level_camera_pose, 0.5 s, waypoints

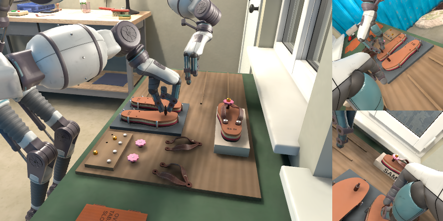R 0 387 756, 3 100 -2, 99 -3 -11, 0, tips 21 44 153, 25 69 155, 9 56 78. L 103 362 979, 1 100 -1, 35 1 93, 47, tips 21 -12 154, 21 -104 155, 9 -54 93. Base. Camera 464, 0 47 88, 100 0 0
R500597439503600498599497489000t500500500i500500500m500500500 L526591495501600499535501593047t500500500i500500500m500500500 B500500500

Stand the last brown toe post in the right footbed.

Rt503511497i502489496 L526591495501600499535501593048i501500500
